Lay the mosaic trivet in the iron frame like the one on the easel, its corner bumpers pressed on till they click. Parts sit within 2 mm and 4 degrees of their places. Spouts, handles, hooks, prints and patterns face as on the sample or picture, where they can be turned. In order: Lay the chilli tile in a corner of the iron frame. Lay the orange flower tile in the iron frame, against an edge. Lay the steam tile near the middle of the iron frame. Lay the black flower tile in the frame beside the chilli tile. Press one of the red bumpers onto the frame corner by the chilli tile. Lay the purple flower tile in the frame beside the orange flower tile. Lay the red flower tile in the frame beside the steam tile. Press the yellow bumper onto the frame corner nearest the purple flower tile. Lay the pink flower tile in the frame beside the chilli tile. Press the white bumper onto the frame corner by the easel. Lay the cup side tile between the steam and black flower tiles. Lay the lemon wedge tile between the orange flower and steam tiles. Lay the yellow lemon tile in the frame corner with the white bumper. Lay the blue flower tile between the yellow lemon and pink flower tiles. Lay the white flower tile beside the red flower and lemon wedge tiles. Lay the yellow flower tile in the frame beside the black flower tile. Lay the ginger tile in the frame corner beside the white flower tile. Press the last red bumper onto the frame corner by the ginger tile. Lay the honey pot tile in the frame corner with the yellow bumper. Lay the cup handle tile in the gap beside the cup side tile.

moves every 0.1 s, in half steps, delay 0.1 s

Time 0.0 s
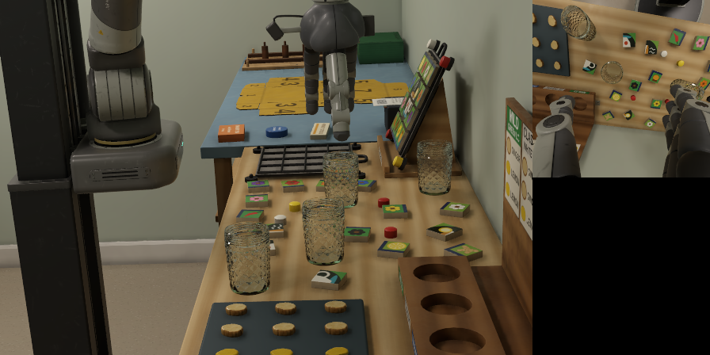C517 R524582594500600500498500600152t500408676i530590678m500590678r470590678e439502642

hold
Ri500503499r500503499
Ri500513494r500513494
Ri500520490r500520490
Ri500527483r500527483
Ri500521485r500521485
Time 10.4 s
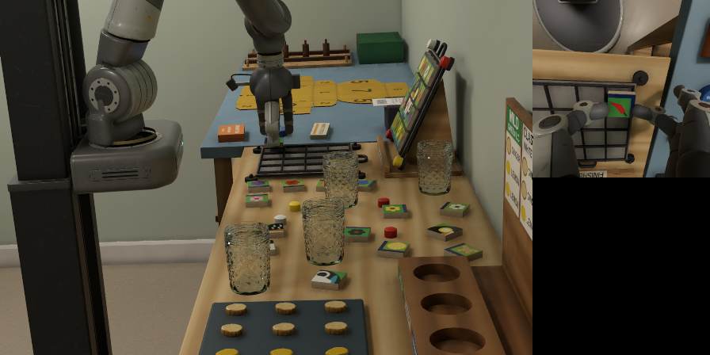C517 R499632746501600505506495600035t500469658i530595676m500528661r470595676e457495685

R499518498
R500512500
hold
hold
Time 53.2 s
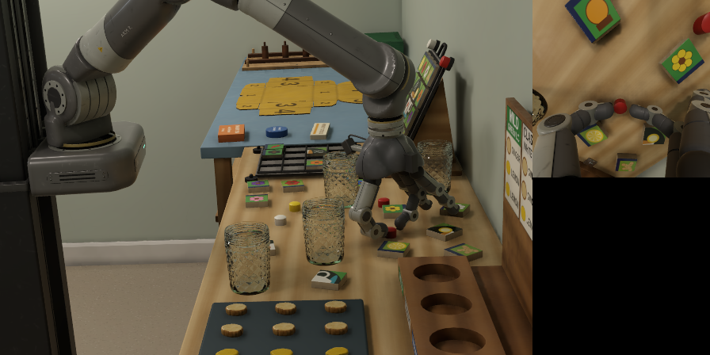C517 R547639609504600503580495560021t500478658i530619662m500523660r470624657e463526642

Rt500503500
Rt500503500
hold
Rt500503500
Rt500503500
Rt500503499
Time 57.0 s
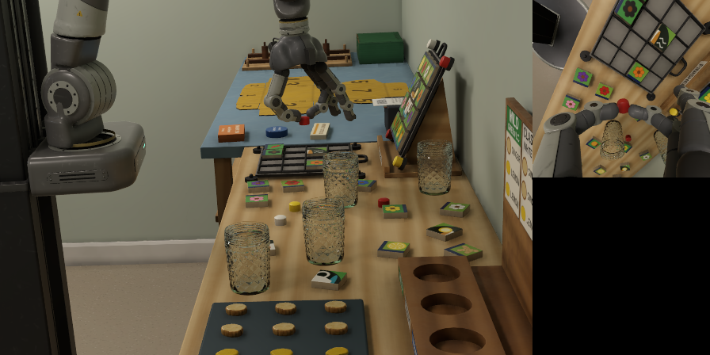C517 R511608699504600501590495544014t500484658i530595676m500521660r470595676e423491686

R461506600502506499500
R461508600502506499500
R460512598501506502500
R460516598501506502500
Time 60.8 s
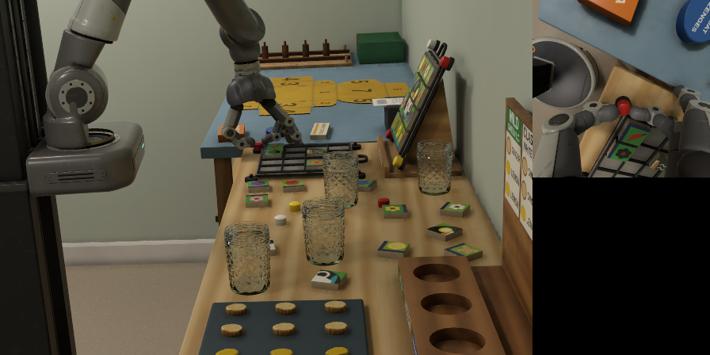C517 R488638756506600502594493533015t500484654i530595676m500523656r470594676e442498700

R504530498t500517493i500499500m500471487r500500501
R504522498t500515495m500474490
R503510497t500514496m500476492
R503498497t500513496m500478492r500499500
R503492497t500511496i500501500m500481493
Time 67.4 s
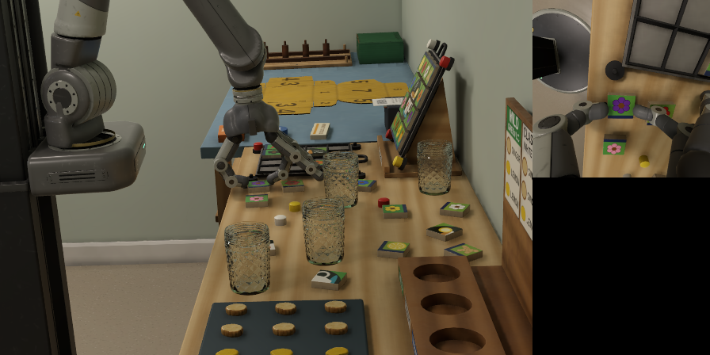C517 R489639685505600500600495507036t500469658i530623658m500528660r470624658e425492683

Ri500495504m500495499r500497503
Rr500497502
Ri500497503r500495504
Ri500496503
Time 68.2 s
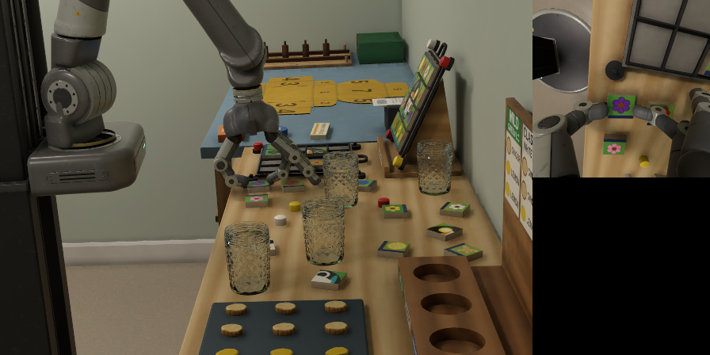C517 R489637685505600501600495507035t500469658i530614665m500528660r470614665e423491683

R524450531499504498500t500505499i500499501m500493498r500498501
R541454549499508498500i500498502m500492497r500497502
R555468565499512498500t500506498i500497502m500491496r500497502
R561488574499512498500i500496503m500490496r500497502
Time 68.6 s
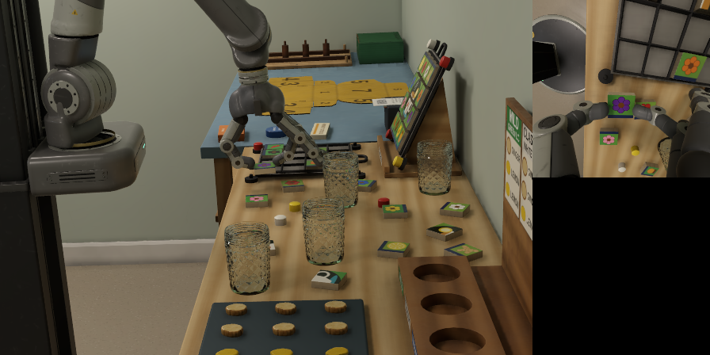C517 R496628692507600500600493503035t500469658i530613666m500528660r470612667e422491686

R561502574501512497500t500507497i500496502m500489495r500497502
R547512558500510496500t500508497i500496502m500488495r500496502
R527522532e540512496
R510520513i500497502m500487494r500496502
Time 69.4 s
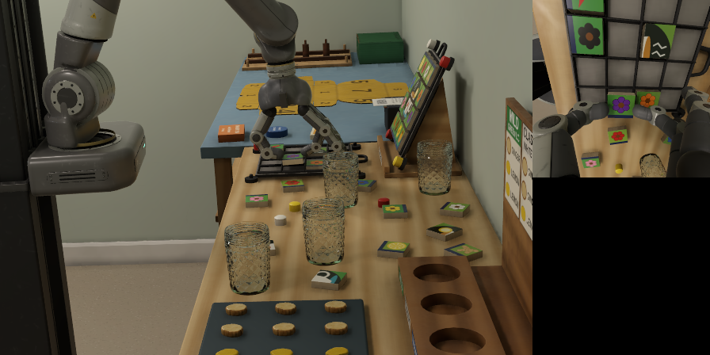C517 R508631707508600499599491494035t500469658i530604672m500528660r470603672e434494686

R500500500t500511495i500496502m500483492r500497502
Rt500512495i500497502m500482492r500496502
Ri500496502r500496502
hold
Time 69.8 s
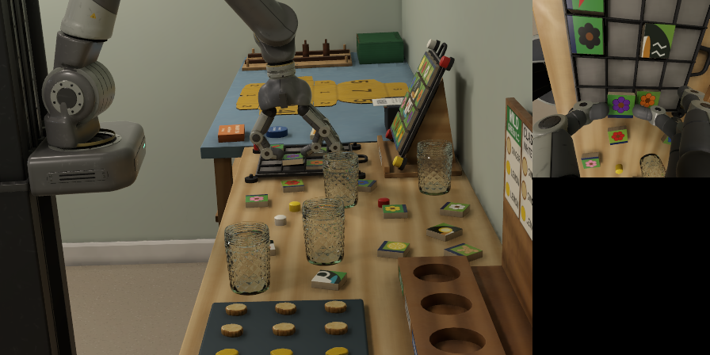C517 R508631707509600499599491494035t500469659i530599675m500528660r470598674e434494686

Ri500510494m500481491r500510494
Ri500510494r500510494
Ri500510494r500510494
Rt500512494i500510494r500510494
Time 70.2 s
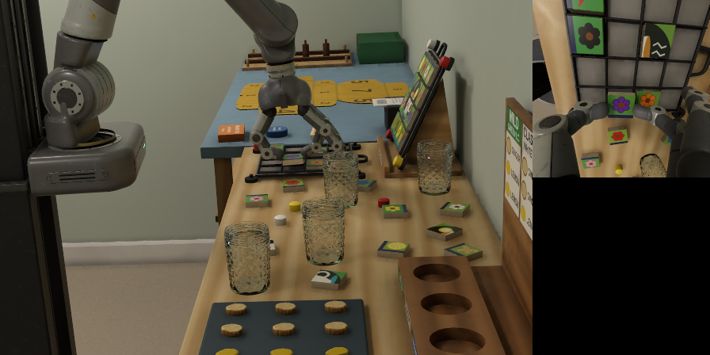C517 R508631707509600499599491494035t500469659i530607669m500528660r470607669e434494686

Ri500510493r500510493
Ri500510493r500510493
Ri500509493r500508494
Ri500507494
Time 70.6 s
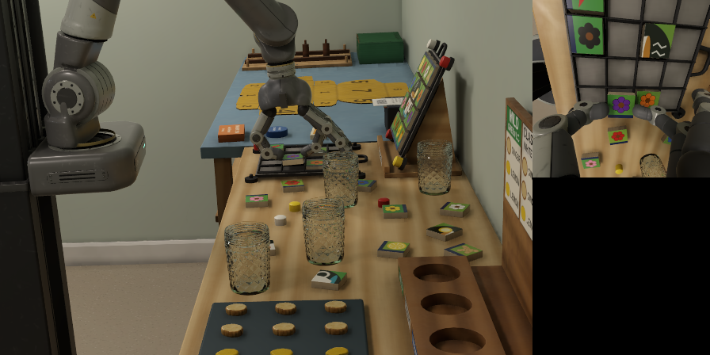C517 R508631707509600499599491494035t500469659i530619661m500528660r470619661e434494686

hold
hold
R500508500
R501514497501500502500
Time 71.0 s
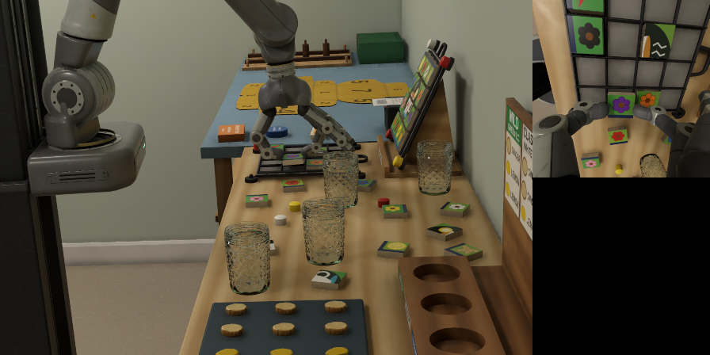C517 R508632707509600499599491494035t500469659i530623657m500528660r470621660e435495686

R501518497
R500516500
R498510501
hold
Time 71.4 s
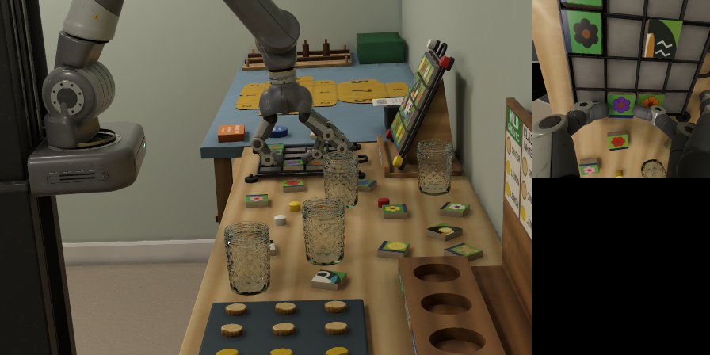C517 R508635707508600499600492494035t500469658i530623657m500528661r470621659e437496685

hold
Rt500506497m500490496r500502499
Rt500500499m500499500r500501500
Rt500498500m500501500r500499501
Rt500497500m500503500
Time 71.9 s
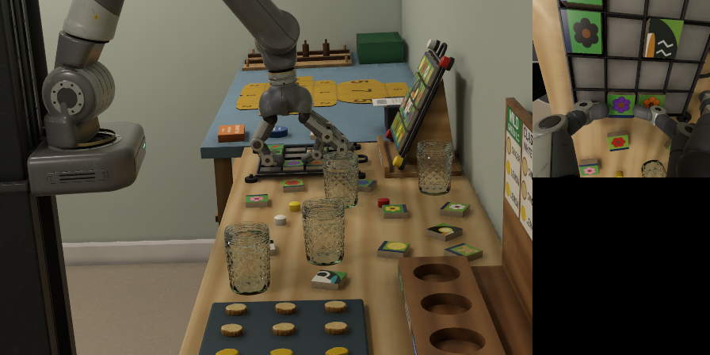C517 R508635707508600500600492494035t500469658i530623657m500528661r470623659e437496685

Rt500496500m500505500
Rt500495500m500507500r500501499
Ri500501500r500502498
Rr500503498
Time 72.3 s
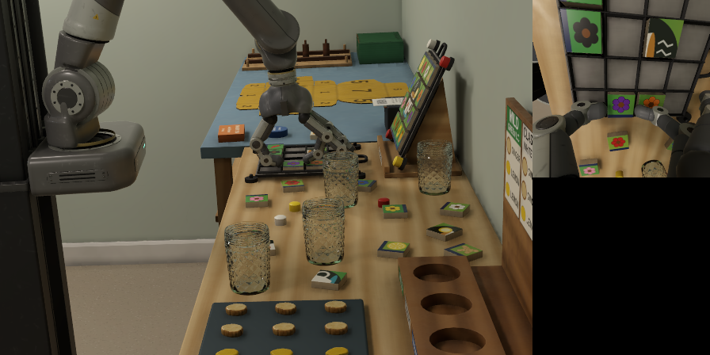C517 R508635707508600499600492494046t500464658i530624657m500533660r470622659e437496685

hold
Rm500502500
R500494500
R500484500
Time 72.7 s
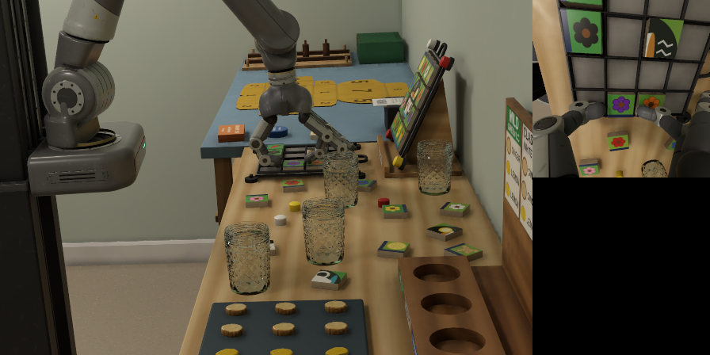C517 R508635707508600499600492494048t500463658i530625657m500535660r470624657e437495685

R500474489500498500500m500499500
R498468470500496500500r500500499
R498472446501492502500
R496482425500488504500r500501499
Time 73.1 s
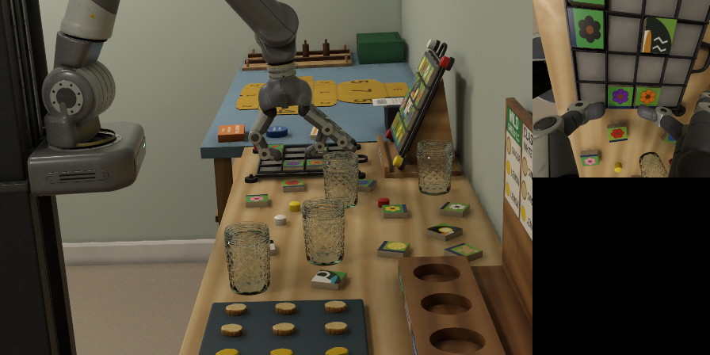C517 R508629703508600500600492496048t500463658i530624657m500535660r470623658e431493684

R496494417500486504500
R496506421499486503500
R497514438499490503500
R499518463499494503500
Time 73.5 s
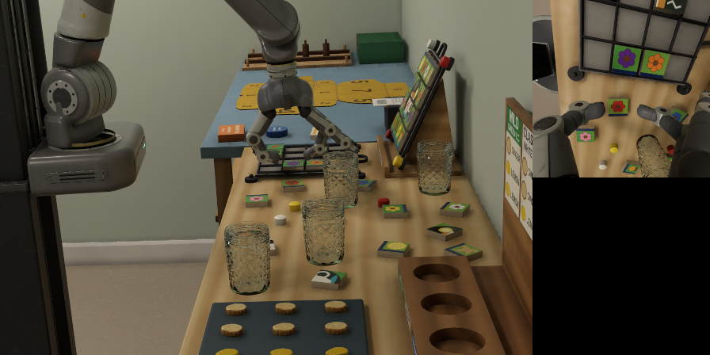C517 R507629686506600500600494507048t500463658i530624657m500535660r470625656e431494680

R500514485
hold
hold
R500500500
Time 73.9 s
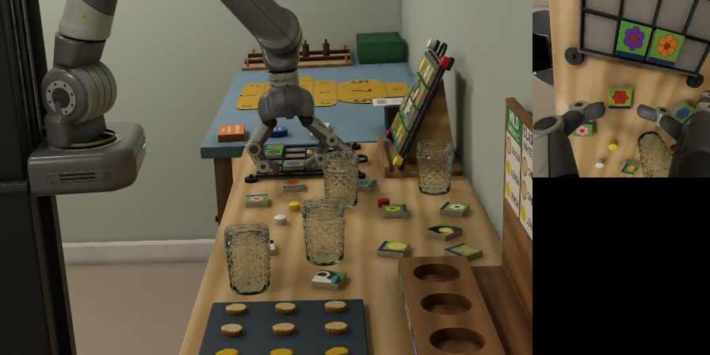C517 R507631682505600500600495509048t500463658i530624657m500535660r470625657e432494679

hold
hold
R499508498
R501516497
R501526497
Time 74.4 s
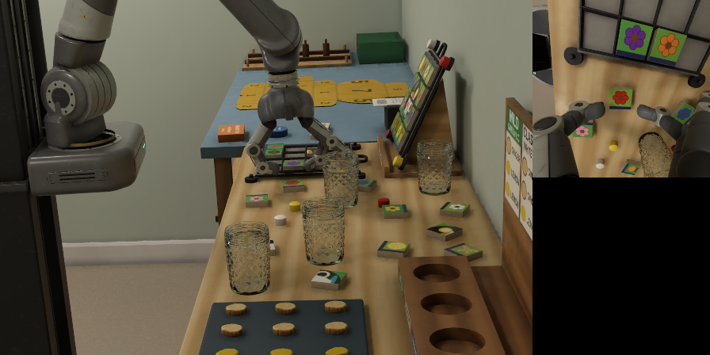C517 R507633682505600500600495508048t500463658i530624657m500535660r470625657e433495679

R500532500501500497500
R500528500
R500520500
R500510500
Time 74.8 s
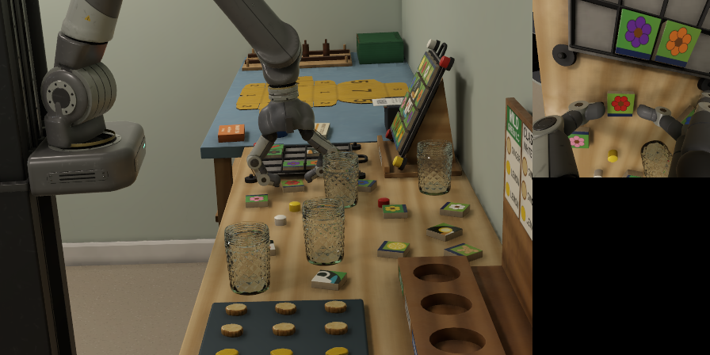C517 R507639682506600501599494508048t500463658i530624657m500535660r470625657e437496677

hold
hold
Rt500504500m500496500
Rm500495500
Rt500504500m500495500
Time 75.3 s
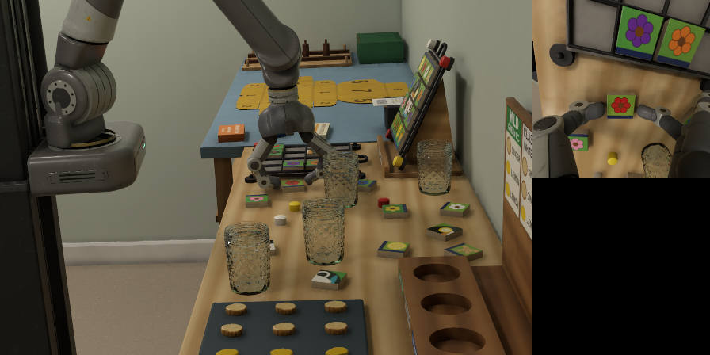C517 R507639682506600501599494508045t500465658i530624657m500533660r470625657e438496677

Rt500504500m500495500
Rt500506500m500495500
Rt500501500m500499500
Rt500503498i500499501m500495497r500497503
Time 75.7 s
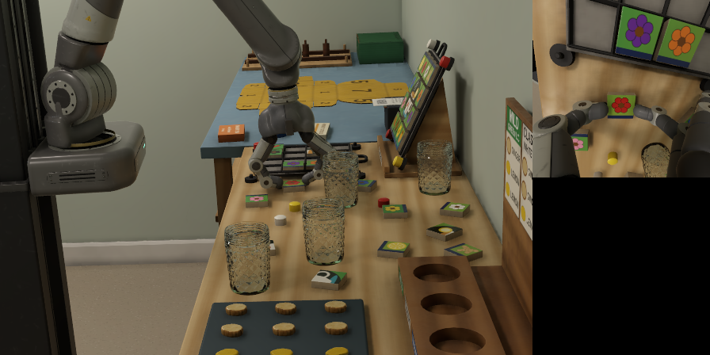C517 R507639682506600501599494508037t500468659i530624657m500529661r470625657e437496677

Ri500497503m500495497r500494505
Rt500504498i500496503m500494498r500493506
Rm500496499
Ri500497502r500496503
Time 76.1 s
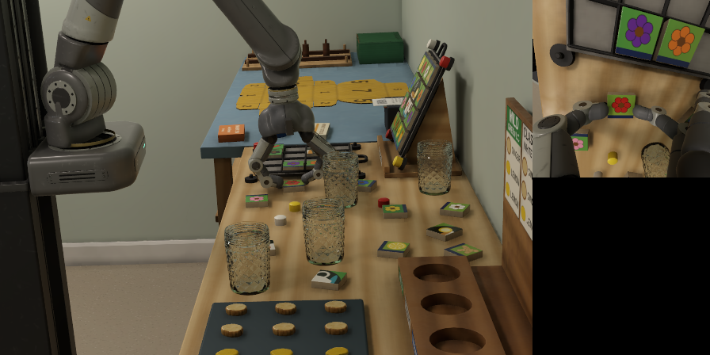C517 R507639682506600501599494508036t500469658i530619661m500528659r470618663e437496677

Ri500495504r500497502
hold
hold
R500498500
R501488502
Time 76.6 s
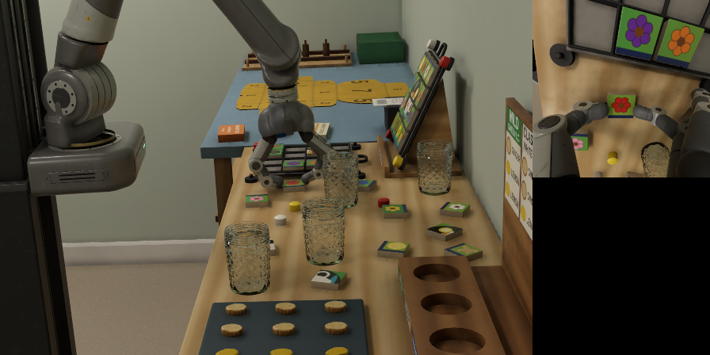C517 R507639682506600501599494508036t500469658i530615665m500528659r470617663e437496677

R502472505501496502500m500495499r500498502
R510458518501484502500t500504499i500498501m500494498r500497502
R520452535498470501500i500497502m500493498r500497502
R534460557498452501500t500505498i500497502m500492497r500496502
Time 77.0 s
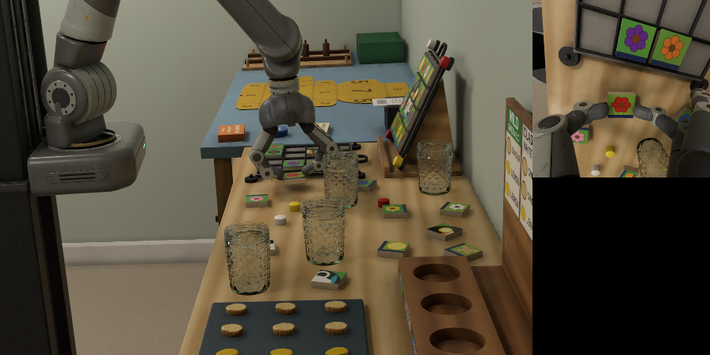C517 R508632685505600501598495517035t500469658i530614666m500528660r470614666e434495679

R544470575501438502500t500506498i500497502m500491497r500497502
R549484581501432502500i500496502m500490496r500497502
R548492584501430502500t500507497i500496503m500489496r500497502
R548496584503430501500i500496502m500488495r500496503
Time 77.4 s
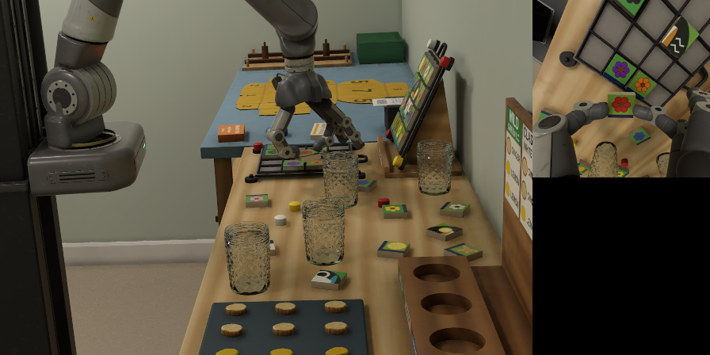C517 R518627701503600503580496560035t500469658i530609668m500528660r470610668e442498679

R548498584502430499500t500508497i500496502m500487495r500496503
R548502584504430498500
R547504582504432498500t500509496i500497502m500486494r500496502
R541510569503442497500e556538499
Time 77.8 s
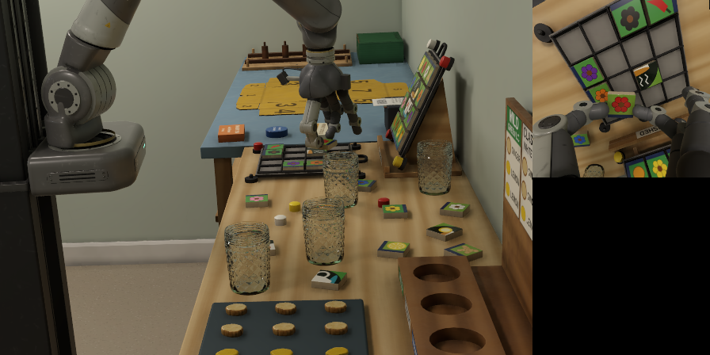C517 R528626720500600505538495592035t500469658i530605671m500528660r470606671e455505680

R532516558503452497500t500511495i500496503m500484493r500496502
R521520537502470499500i500496502r500496502
R511522519502484499500i500495502m500483492r500496502
R503514507t500512495i500496502m500482492r500496502
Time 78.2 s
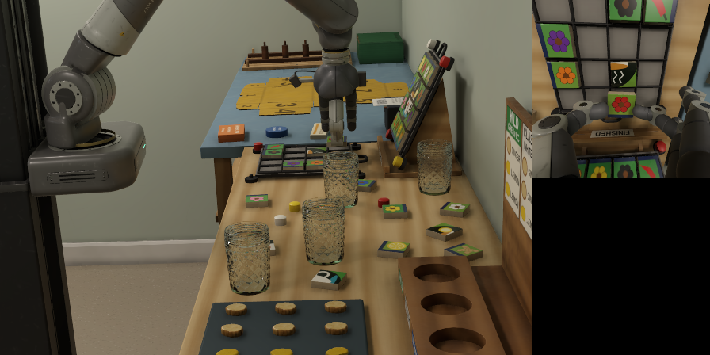C517 R535630731499600506507494600035t500469658i530601673m500528660r470601673e464511680

R500504500i500497502m500481492r500496502
hold
Ri500497501r500497501
hold
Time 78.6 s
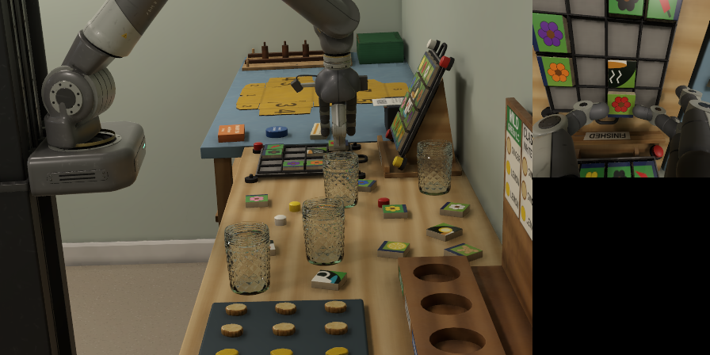C517 R535632731500600507506493600035t500469658i530596676m500528661r470596675e464512680

hold
Ri500511495r500511494
hold
Ri500510494r500510494
Ri500510494r500510494
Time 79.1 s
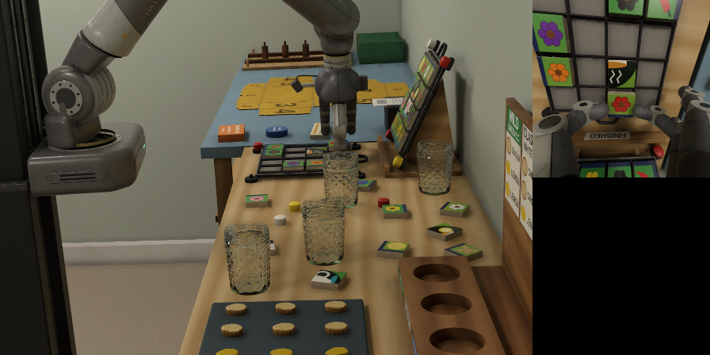C517 R535632731500600507506493600035t500469659i530605672m500528661r470604671e464512680

Ri500510493r500510494
Ri500510493r500510493
Ri500510493r500510493
Ri500509492r500508494
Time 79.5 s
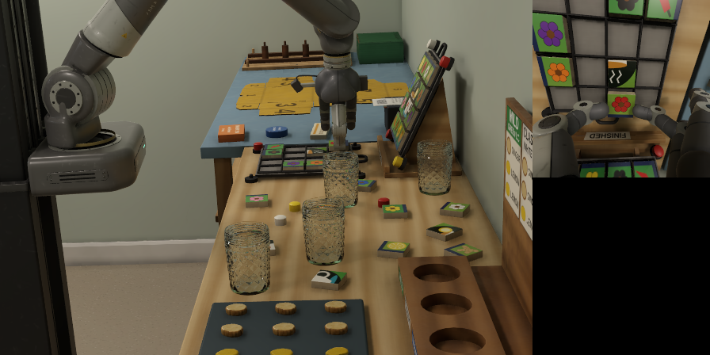C517 R535632731500600507506493600035t500469659i530616664m500528661r470616663e464512680

hold
hold
R500506500497500499500
R502512499496498500500
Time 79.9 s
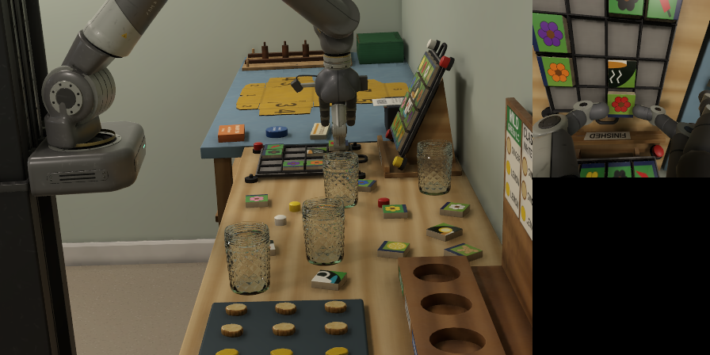C517 R535632731500600506506494600035t500469659i530624657m500528661r470623659e464512681

R502516499
R500516500499500498500
hold
hold
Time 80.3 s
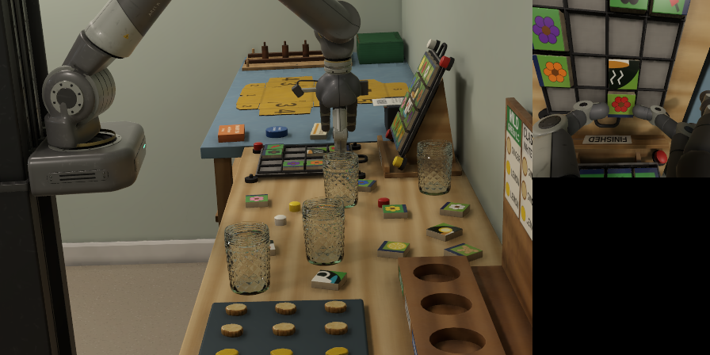C517 R535635731500600505505495600035t500469659i530624657m500528661r470623659e465513681

R500500500
hold
R500500500t500509496i500500501m500486494r500503498
Rt500503499i500500501m500495498r500501499
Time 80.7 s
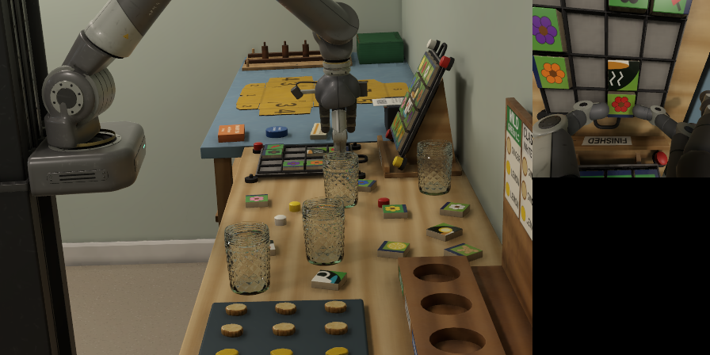C517 R535635731501600505505495600035t500469659i530624657m500528661r470623659e465513681

Rt500499500i500499500m500501500r500499501
Rt500498500m500502500
Rt500496500m500504500
Rt500494500m500507500r500500499
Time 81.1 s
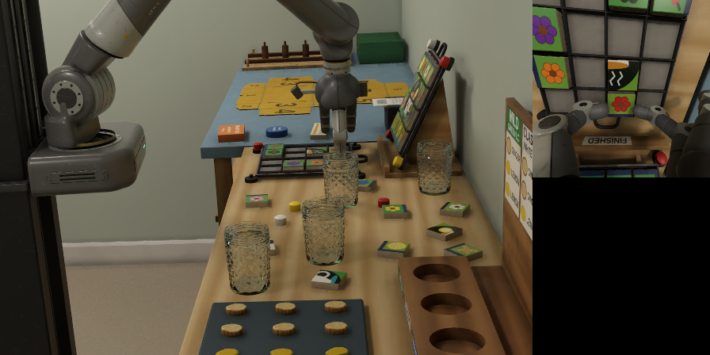C517 R535635731501600505505495600037t500468658i530623658m500529661r470623659e465513681

Ri500501500r500501499
Ri500501500r500502498
Ri500500501m500501499
Ri500501500
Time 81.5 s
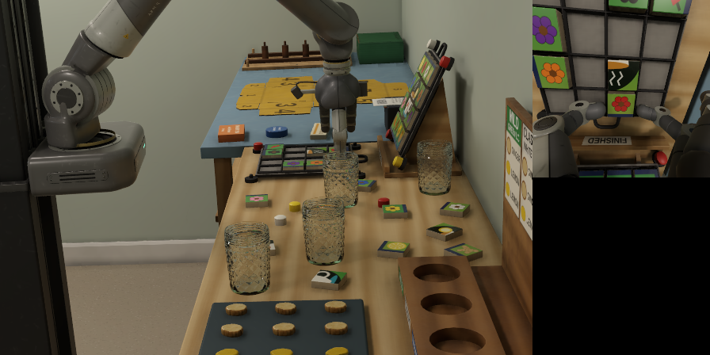C517 R535635731501600505505495600048t500463658i530624657m500535661r470624657e465513681

R500498500
R500486500
R496470495
R481462476500496500500
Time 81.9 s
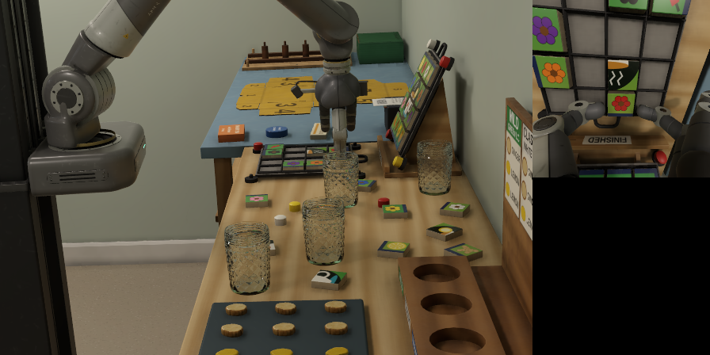C517 R535633731501600505505495600048t500463658i530624657m500535660r470624657e463511681

R466464452498494501500
R454474431498492501500
R448486420501488502500
R448494411501488502500i500501499
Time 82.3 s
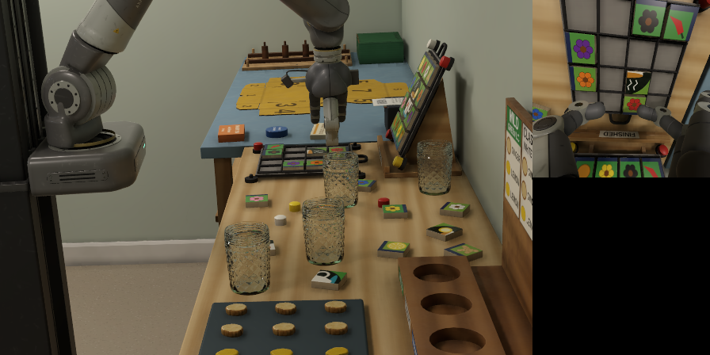C517 R527626719501600505500495600048t500463658i530624658m500535660r470624657e451503676

R451498408501488502500
R455500408499488503500
R461502406498488501500
R464500404498488501500
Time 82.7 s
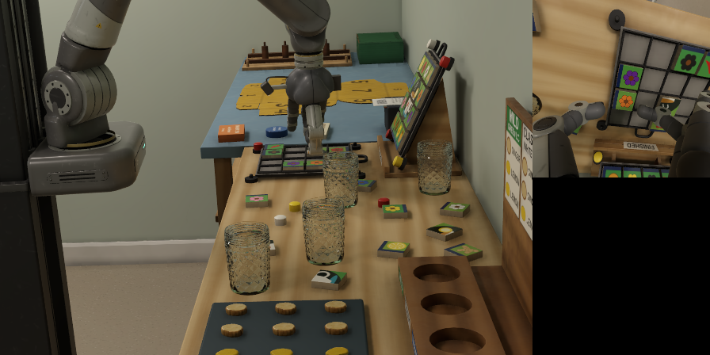C517 R516626699500600505490495599048t500463658i530624658m500535660r470624657e439498670

R467500401499488503500
R474500400501490502500
R478500400500490500500
R482500399498488501500
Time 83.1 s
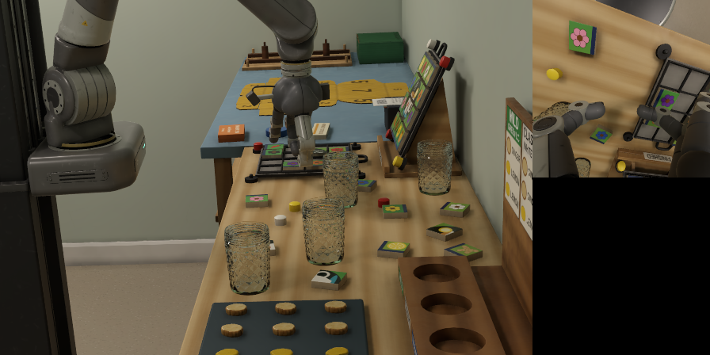C517 R510626677499600506481494598048t500463658i530623658m500535660r470624657e432496666

R486502399498488501500
R492508403498490501500e493510459
R494514411498490501500e499514457
R497520438e507512466
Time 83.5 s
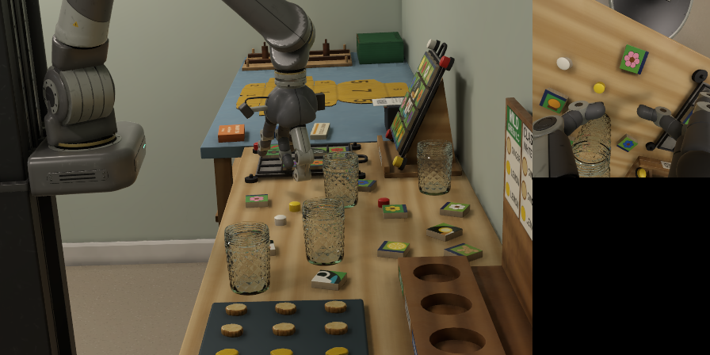C517 R507627656499600505473495596048t500463658i530623658m500535660r470624657e430498658

R500522470500496500500e511510480
R500514491e507506490
R501504497
R500500500
